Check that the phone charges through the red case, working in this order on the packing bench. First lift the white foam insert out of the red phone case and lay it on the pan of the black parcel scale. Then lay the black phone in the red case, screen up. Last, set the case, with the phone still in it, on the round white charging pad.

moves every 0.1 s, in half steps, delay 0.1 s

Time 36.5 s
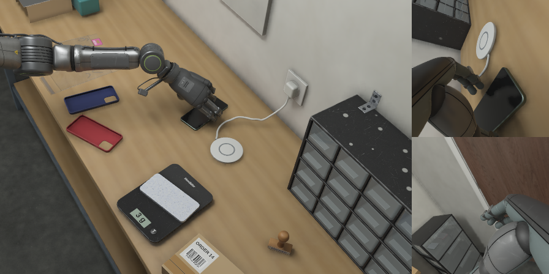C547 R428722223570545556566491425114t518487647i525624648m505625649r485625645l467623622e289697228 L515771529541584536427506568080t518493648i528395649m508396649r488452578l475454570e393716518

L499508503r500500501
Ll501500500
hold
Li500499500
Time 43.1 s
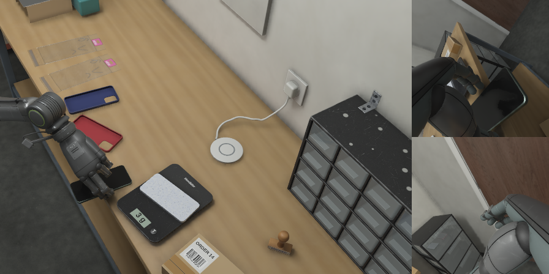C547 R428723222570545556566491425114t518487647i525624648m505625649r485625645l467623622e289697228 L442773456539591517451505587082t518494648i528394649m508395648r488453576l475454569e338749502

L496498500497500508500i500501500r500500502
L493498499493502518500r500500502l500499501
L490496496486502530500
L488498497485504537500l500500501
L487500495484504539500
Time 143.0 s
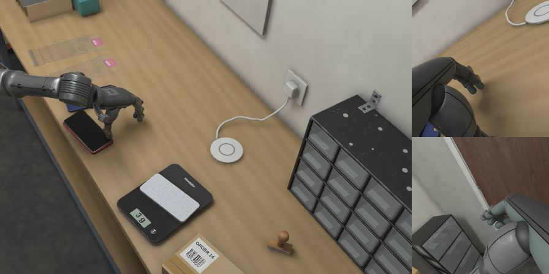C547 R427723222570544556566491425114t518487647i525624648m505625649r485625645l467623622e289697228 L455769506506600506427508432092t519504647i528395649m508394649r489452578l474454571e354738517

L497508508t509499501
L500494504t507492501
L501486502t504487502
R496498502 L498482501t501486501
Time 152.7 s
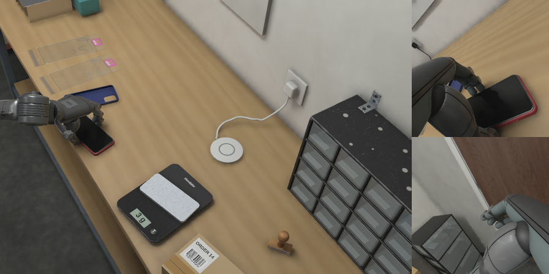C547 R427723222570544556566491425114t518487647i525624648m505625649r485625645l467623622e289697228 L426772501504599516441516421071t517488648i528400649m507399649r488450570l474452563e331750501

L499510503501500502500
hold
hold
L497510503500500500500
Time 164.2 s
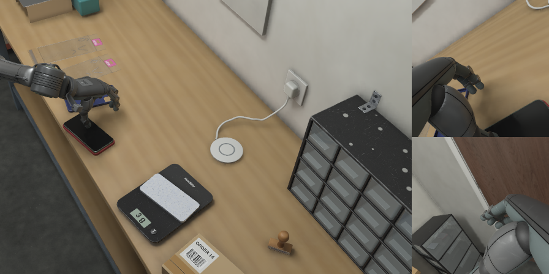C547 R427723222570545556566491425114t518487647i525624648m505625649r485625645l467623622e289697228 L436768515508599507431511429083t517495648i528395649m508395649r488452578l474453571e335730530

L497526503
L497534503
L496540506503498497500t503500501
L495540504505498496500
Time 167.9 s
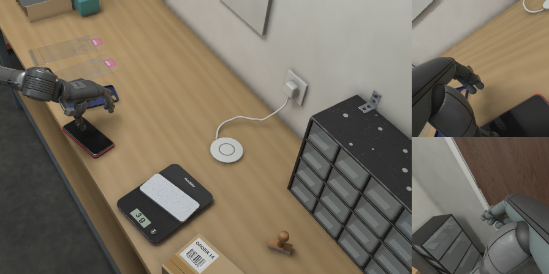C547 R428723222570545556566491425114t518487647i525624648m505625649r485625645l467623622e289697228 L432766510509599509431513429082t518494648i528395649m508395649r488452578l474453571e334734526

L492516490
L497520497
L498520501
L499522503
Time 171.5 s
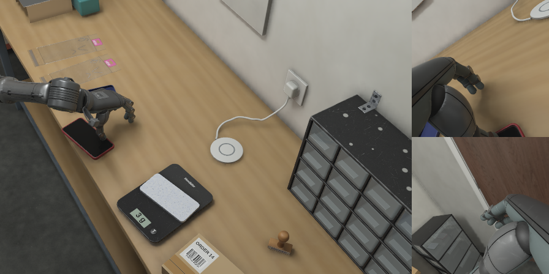C547 R427723222570544556566491425114t518487647i525624648m505625649r485625645l467623622e289697228 L448770504508599507431511429082t516494648i528395649m508395649r488452578l474453571e348741514

hold
Lt503501500
Lt504502501
hold
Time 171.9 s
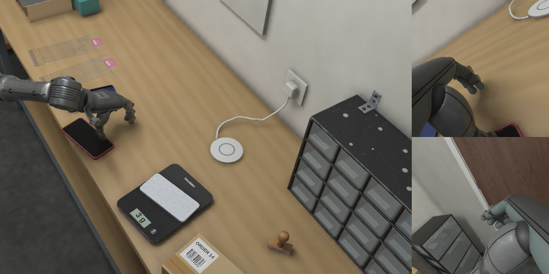C547 R427723222570544556566491425114t518487647i525624648m505625649r485625645l467623622e290697228 L448771504507600505430508429081t516493647i528395649m508395649r488452578l474453571e349740515

hold
L494526507t505502501
L494518507
L496510506t505503501
L495500504
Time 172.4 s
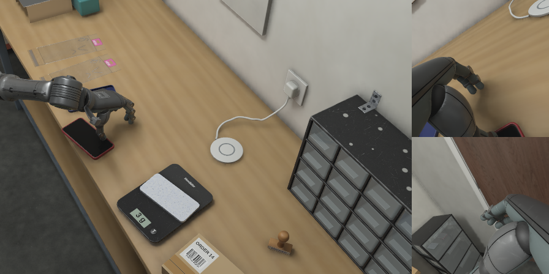C547 R427723222570544556566491425114t518487647i525624648m505625649r485625645l467623622e290697228 L448771504506600505430508429081t517493647i528395649m508395649r488452578l474453571e349740516

L488490503503498492500t504502501
L478480499497498488500t504503501i500499500m500499500
L464476496489500483500t502506500i500495500m500495500
L449478493481500482500t498507499i500492500m500492500
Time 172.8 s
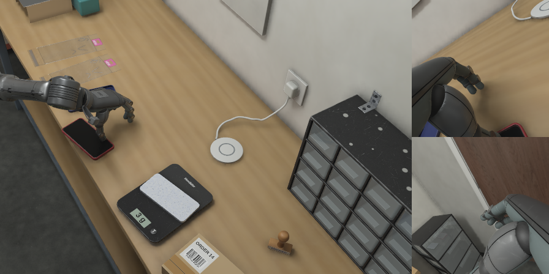C547 R428723222570545556566491425114t518487647i525624648m505625649r485625645l467623622e289697228 L447769505509599506431510428084t521496649i528395649m508394649r488452578l474453571e347740516

L437488490474502479500t497508499i500490500m500490500
L432494488469502478500t497507500i500492500m500492500
L430500488467502477500
L432504488467502479500
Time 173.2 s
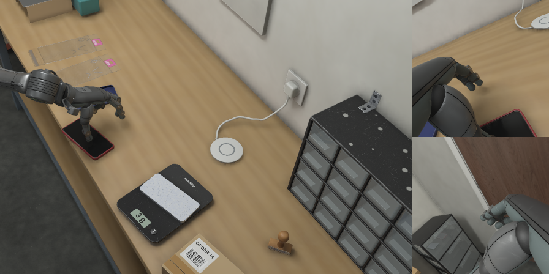C547 R427722222570545556566491425114t518487647i525624648m505625649r485625645l467623622e289697228 L438766502521598493432509428105t519506648i528383649m508383649r488452578l474453571e333734525

L438504487470502480500
L448504489473502483500
L465504493
hold
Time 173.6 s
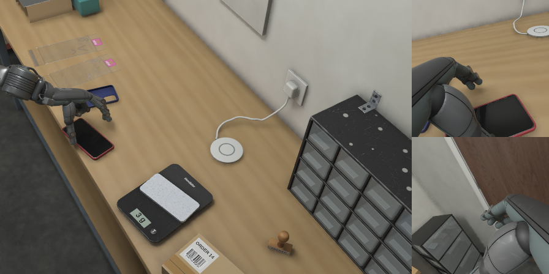C547 R427722222570545556566491425114t518487647i525624648m505625649r485625645l467623622e289697228 L429767499532592476432505427108t518508648i528382649m508382649r488452578l474453571e316726532

hold
hold
hold
hold
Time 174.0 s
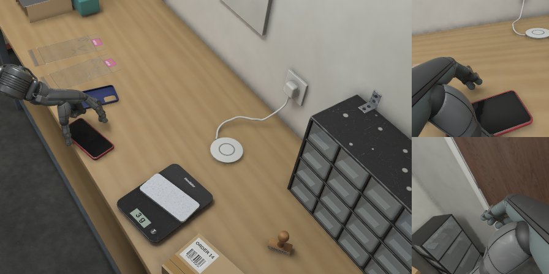C547 R428723222570545556566491425114t518487647i525624648m505625649r485625645l467623622e289697228 L427767498534590473432503427108t518508648i528382649m508382649r488452578l474453571e313724533

Lm500501500
Lt500501500i497498500m499518498
Lt500503499i494496499m498549481
Lt500504499i492496499m499559454
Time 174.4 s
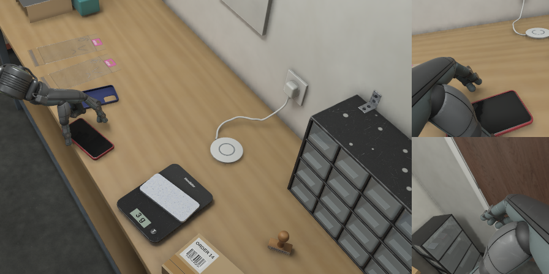C547 R428723222570545556566491425114t518487647i525624648m505625649r485625645l467623622e289697228 L427767499534590473432503427103t518508648i526380649m507396647r488452578l474453571e313724533

Lt500504499i493497499m501540448
Lm502515465
Lm501503486
Lm500501495
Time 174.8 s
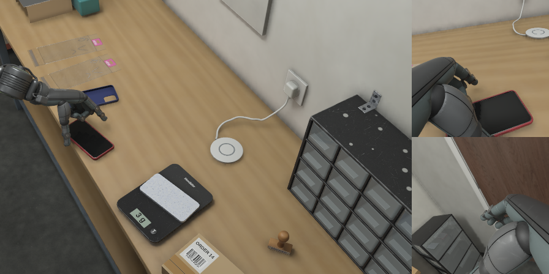C547 R428723222570545556566491425114t518487647i525624648m505625649r485625645l467623622e289697228 L427767499533590473432503427083t518513647i518376648m507448592r488452578l474453571e313724533

hold
L499504503495500498500t500497501i500508502
L499516503489502494500t500494501i500509501
L499526503485502491500t500491501i500507501
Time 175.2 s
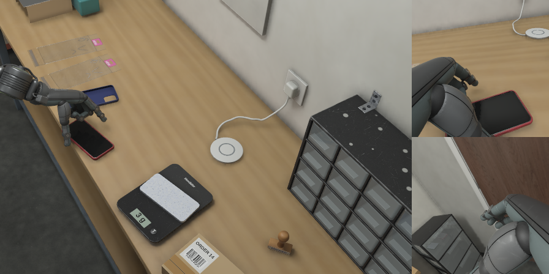C547 R428723222570545556566491425114t518487647i525624648m505625649r485625645l467623622e289697228 L427767498534590472432503427079t518511647i518381649m507449589r488452578l474453571e313724533

L497532503485502491500t500490500i500504500
L498530501488502492500t500496500i500505500
L498526501491502495500t500497500i500504500
L498520501t500497500i500502500m500500499
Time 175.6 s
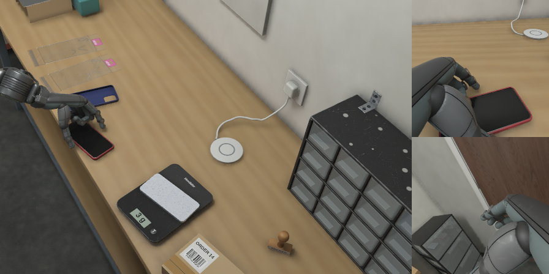C547 R427723222570545556566491425114t518487647i525624648m505625649r485625645l467623622e289697228 L427772498538585464431500428065t518501648i518389649m507449589r488452578l474453571e309724533

Lt500491501i500507501m500500497r500500498l501500498
Lt500499500i499500500m500499500r500500501l501500500
Li500499500m500500501r500500501
hold
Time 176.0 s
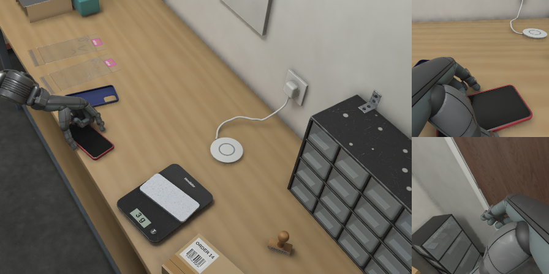C547 R427723222570545556566491425114t518487647i525624648m505625649r485625645l467623622e289697228 L427774498538585463430500428059t518496649i518391650m507448588r488452578l475454570e308725531

Lt500501500i500500499
Lt500497500i500503500
Li499505500
Lt500497500i499506500
Lt500497500
Lt500497500i500506500
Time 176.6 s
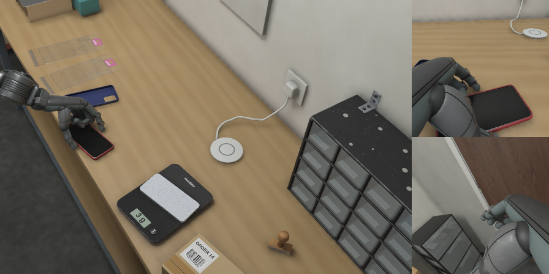C547 R428723222570545556566491425114t518487647i525624648m505625649r485625645l467623622e289697228 L427774498538585463430500428057t518495648i518393649m507448588r488452579l475453571e308725531

Lt500497499i500506500
Lt500497499i500506500
Lt500496500i500507500
Lt500499500i499506500
Lt500495500
Lt500488500i500512500m500500497r500500497l500500498
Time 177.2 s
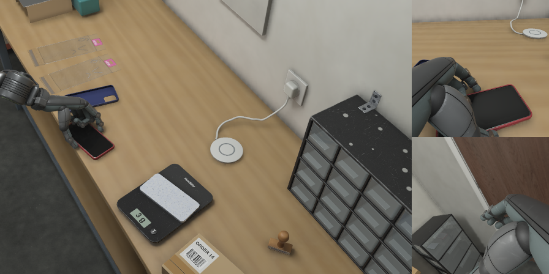C547 R428723222570545556566491425114t518487647i525624648m505625649r485625645l467623622e289697228 L427774498538585463430500428051t518492648i518397649m507448588r488452579l475453571e308725531

Lt501481499i501519499m500500496l501500497
Lt501481499i501519499m500500496r500500496
Lt501480499i501520499m500500496r500500497l501499497
Lm500500496r500500497l501500497
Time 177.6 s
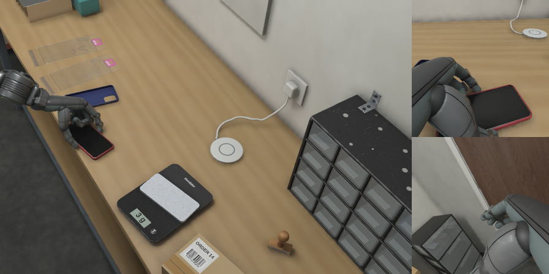C547 R427723222570545556566491425114t518487647i525624648m505625649r485625645l467623622e289697228 L427774498538585463430500428049t518490648i518399649m507448584r488452575l475453568e307725531

Lm500500496r500500497l500500497
Lm500500496r500499497l500500497
Lm501500496r500499497l500499497
Lm501500497r500499497
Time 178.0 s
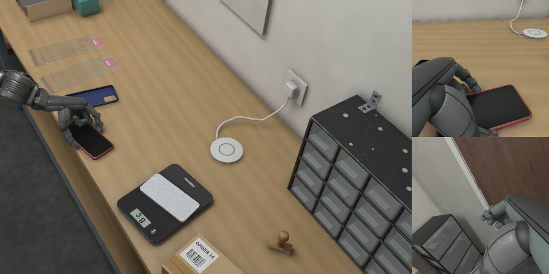C547 R427723222570545556566491425114t518487647i525624648m505625649r485625645l467623622e289697228 L427774498538585463430500428049t518490648i518399649m507448578r489452571l475453564e307725531

Lm500499497r500499497l500499498
L499494503
L502480504
L511458506m500499499r499498499l500499499
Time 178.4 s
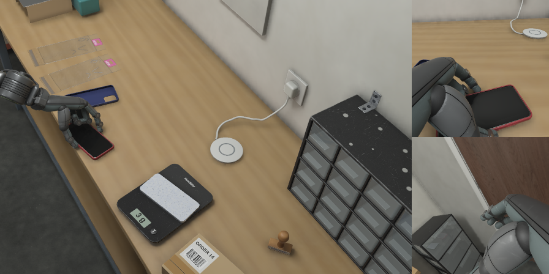C547 R428723222570545556566491425114t518487647i525624648m505625649r485625645l467623622e289697228 L427774498538585463430500428050t517490648i518399649m508447575r489451568l474452561e308725531

L527434508500498500500
L552432506500492500500
L587444500500484500500
L614464493500478500500
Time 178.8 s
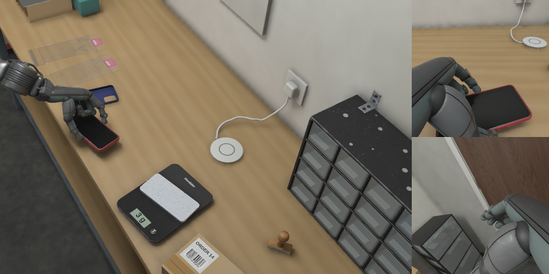C547 R427722223570545556566491425114t518487647i525624648m505625649r485625645l467623622e289697228 L433764499539585464432500426050t517490648i518399649m508446574r488449567l474451560e314720538

L630478489500476500500
L635486486500474500500
L635490485500474500500
L635492485500472500500
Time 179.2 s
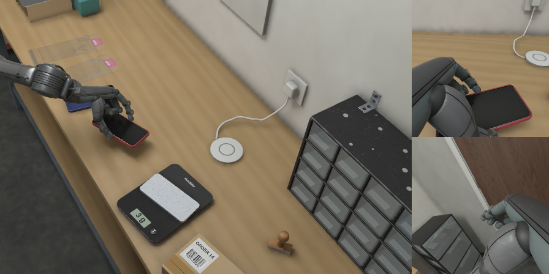C547 R428723222570545556566491425114t518487647i525624648m505625649r485625645l467623622e289697228 L455761498544585470443499418050t517490648i518399649m508446574r488449567l474451560e336730530

L633492485502472499500
L635494485502472499500
L634496483502472499500
L634498483502472499500
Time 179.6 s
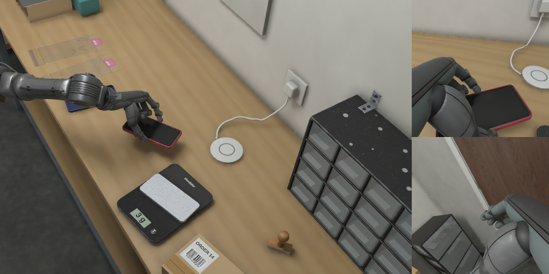C547 R428723222570545556566491425114t518487647i525624648m505625649r485625645l467623622e289697228 L479760496548585477457499410050t517490648i518399649m508446574r488449567l474451560e360739514

L635500485502472499500
L635502485501474497500
L635504485501474497500
L628510485502474499500
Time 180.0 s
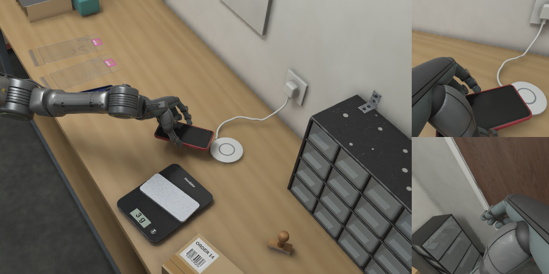C547 R428723222570545556566491425114t518487647i525624648m505625649r485625645l467623622e289697228 L502761493551585484472499404050t517490648i518399649m508446574r488449567l474451560e383738498

L622514485502476499500
L610520488502478499500
L591524490501482497500
L569524493501488497500
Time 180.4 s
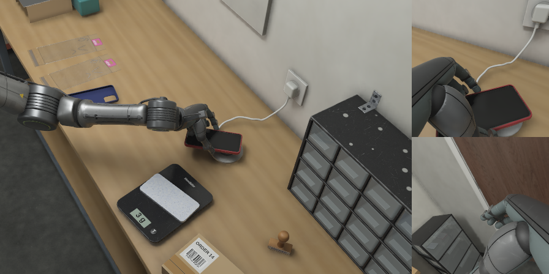C547 R428723222570545556566491425114t518487647i525624648m505625649r485625645l467623622e289697228 L523764491552585491485499401050t517490648i518399649m508446574r488449567l474451560e403730483

L544526497501492497500
L526522500
L510514502500498500500
hold
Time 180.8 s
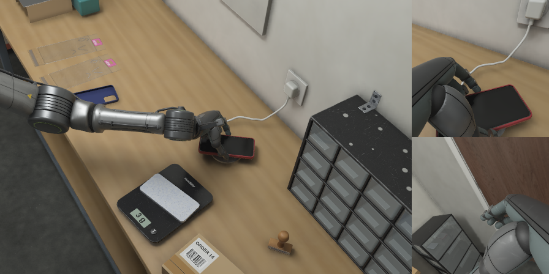C547 R428723222570545556566491425114t518487647i525624648m505625649r485625645l467623622e289696228 L531768489553585494489500401050t517490648i518399649m508446574r488449567l474451560e413723475

L497500503
hold
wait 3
L496496502
hold
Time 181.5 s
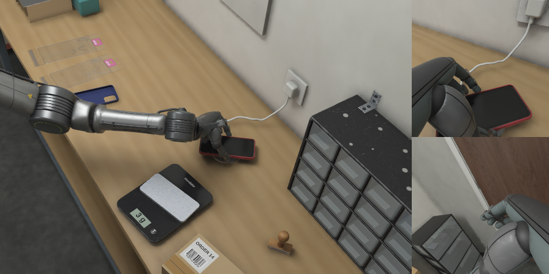C547 R428723222570545556566491425114t518487647i525624648m505625649r485625645l467623622e289696228 L532769490553585494489500401050t517490648i518399649m508446574r488449567l474451560e414723474

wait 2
L497502503
L496508506t502480499r500499499
L496510506
L497510503
L498508501
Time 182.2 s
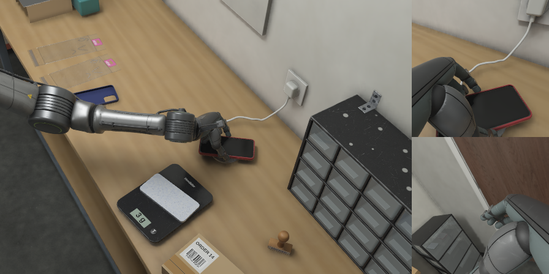C547 R428723222570545556566491425114t518487647i525624648m505625649r485625645l467623622e289696228 L531770490553585494489500401050t517490648i518399649m508446574r488449567l474451560e413723474

L498506501
hold
hold
hold
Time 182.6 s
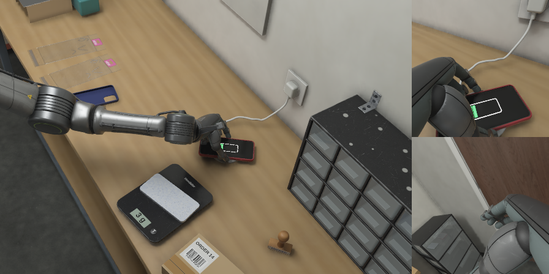C547 R428723222570545556566491425114t518487647i525624648m505625649r485625645l467623622e289696228 L531771490553585494489500401050t517490648i518399649m508446574r488448566l474451560e414723474

L497500503t501490500i500510500
Lt500501500i499500500
Li500499500
hold
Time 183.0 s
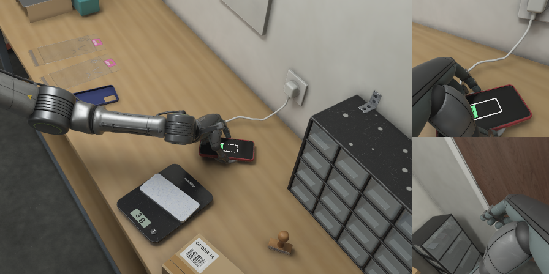C547 R428723222570545556566491425114t518487647i525624648m505625649r485625645l467623622e289696228 L531771490553585494489500401051t517491648i518398649m508446574r488448566l474451560e414723474

Lt500501500i500499500
Li500499500
Lt500505500i500495500m500500501r500500501
Lm500501506r500500504l500501502
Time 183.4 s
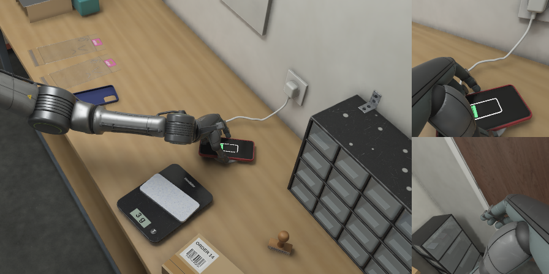C547 R428723222570545556566491425114t518487647i525624648m505625649r485625645l467623622e289697228 L531772490553585494489500401054t517493648i518396649m508446574r488448566l474451560e414723474

Li500497500m500501507r500503507l501502506
Lt500501500m500500507r500505506l500502504
L496488502t500503500i500497500m500500507r500502506l501501506
L494468502t500504500i500495500m500501506r500500505
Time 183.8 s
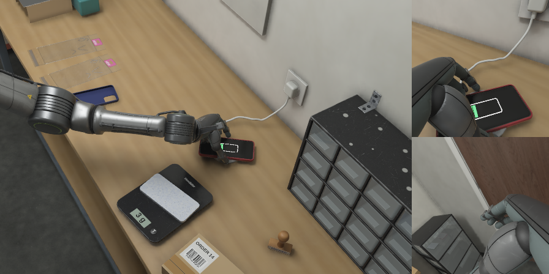C547 R428723222570545556566491425114t518487647i525624648m505625649r485625645l467623622e289697228 L531772490553585494489500401060t517497648i518392649m508447581r488452573l474453565e414723474

L488440503t501503500m500501504l501500504
L480414504r500500502l500500502
L467394505m500500501l500500502
L456384508
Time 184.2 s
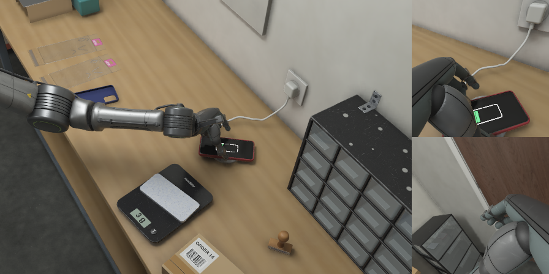C547 R428723222570545556566491425114t518487647i525624648m505625649r485625645l467623622e289696228 L530764490553585494490500401065t518501648i518387649m508448588r488452578l475453570e412724476

L449386508
L449402508
L459428506
L476460504
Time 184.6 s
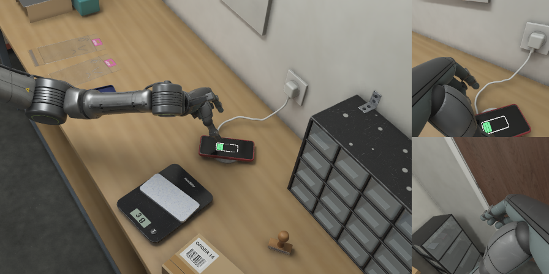C547 R427723222570545556566491425114t518487647i525624648m505625649r485625645l467623622e289697228 L522745491553585494490500401066t518501648i518387649m508448588r488452579l475453571e409724484

hold
hold
hold
hold
